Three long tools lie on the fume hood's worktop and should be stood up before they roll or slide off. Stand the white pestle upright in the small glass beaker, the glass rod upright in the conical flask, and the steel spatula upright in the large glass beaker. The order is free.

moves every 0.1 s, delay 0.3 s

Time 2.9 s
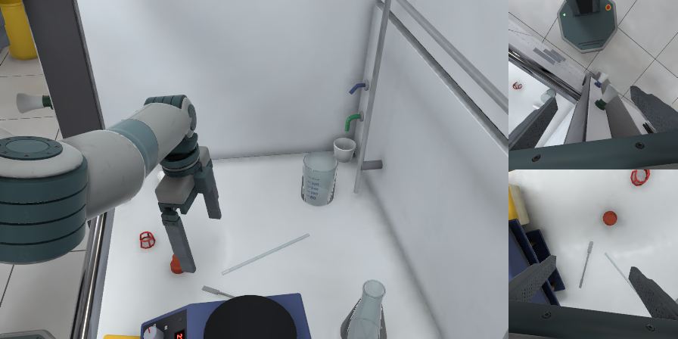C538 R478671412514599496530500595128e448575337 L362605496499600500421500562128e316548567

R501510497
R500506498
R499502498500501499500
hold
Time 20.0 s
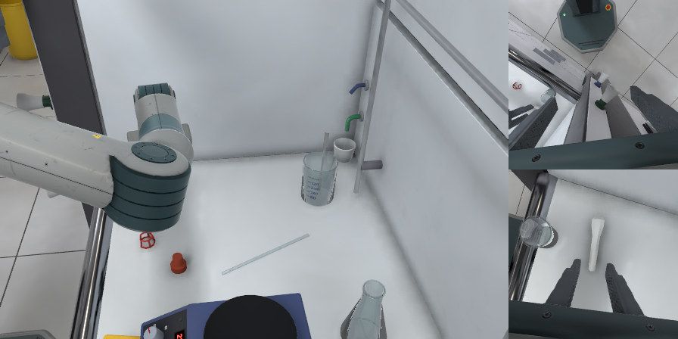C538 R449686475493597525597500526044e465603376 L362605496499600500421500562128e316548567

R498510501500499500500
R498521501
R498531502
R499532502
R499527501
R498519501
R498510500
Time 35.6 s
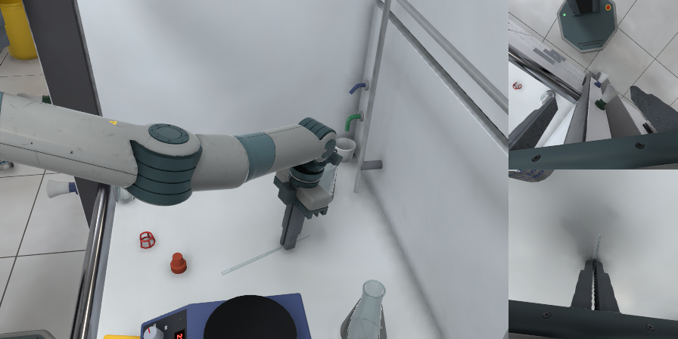C538 R519701440485598491550500414005e467608393 L362605496499600500421500562128e316548567

R502456500503517493500
R503449499504520492500
R506445498504522490500
R508443498503523490500
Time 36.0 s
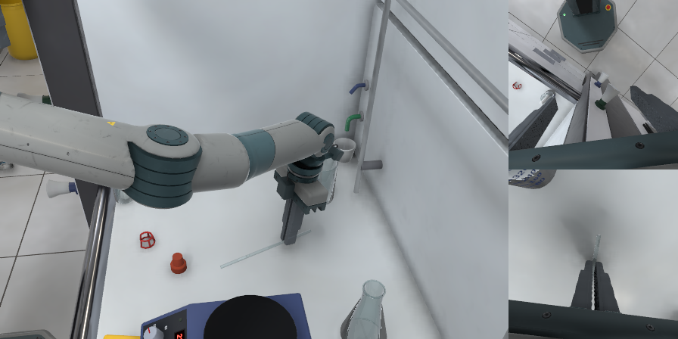C538 R520694440489599494541500409005e467602386 L362605496499600500421500562128e316548567

R509443497502523489500
R511443496501522488500
R513443493500522487500
R514444491500521487500
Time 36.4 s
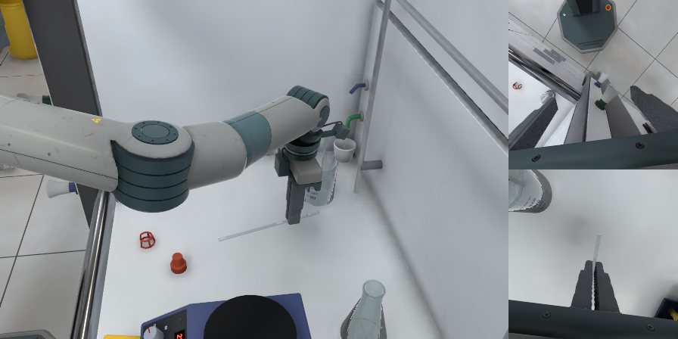C538 R523675440501600500515500401005e467594376 L362605496499600500421500562128e316548567

R515444489499521486500
R516445488498521486500
R518446486497520485500
R519447485496520485500
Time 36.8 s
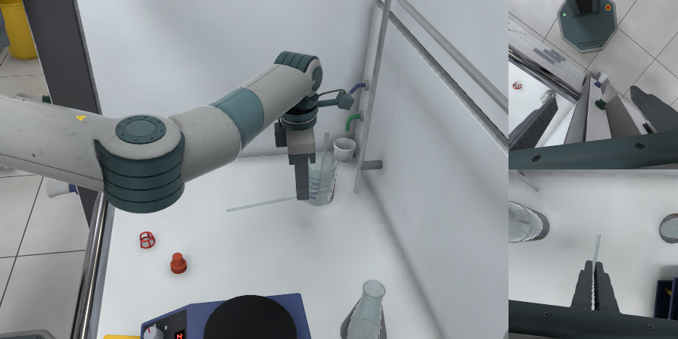C538 R528656437515599499490500400005e466589370 L362605496499600500421500562128e316548567

R520448482495519484500
R520449480494519484500
R521451477492518483500e504488509
R521453474491518483500
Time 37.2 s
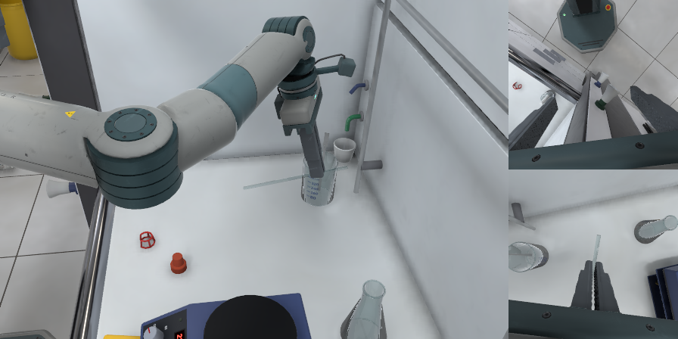C538 R534639433530595490468500405005e465585369 L362605496499600500421500562128e316548567

R521455471490517483500
R520459469489517483500
R520463465488516483500
R519467463487515483500
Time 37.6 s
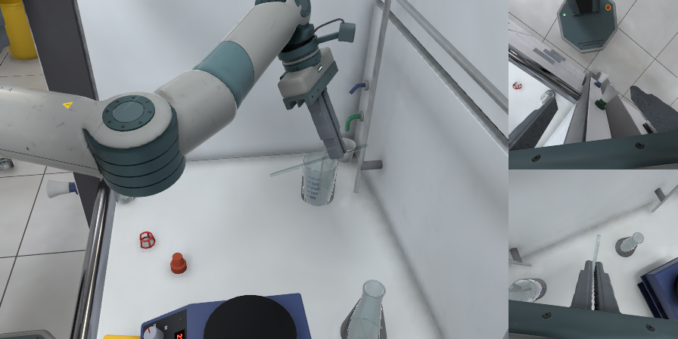C538 R541626426542588477451500413005e466581371 L362605496499600500421500562128e316548567

R518472459486513483500
R516478457485512483500
R513485453484511483500
R510493450483511483500
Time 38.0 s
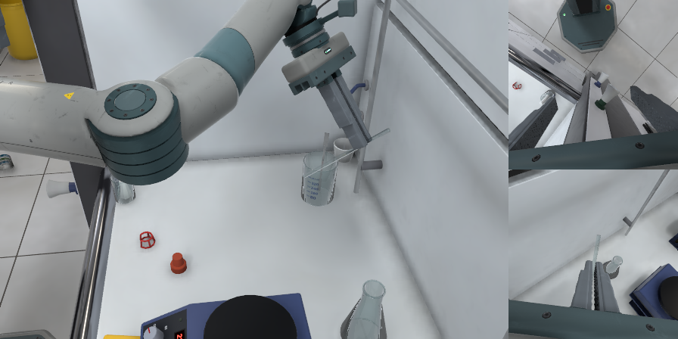C538 R548615414552574458437500423005e467580373 L362605496499600500421500562128e316548567

R506503448482510483500
R503512448482509484500
R499519454482507485500
R497523460484506487500
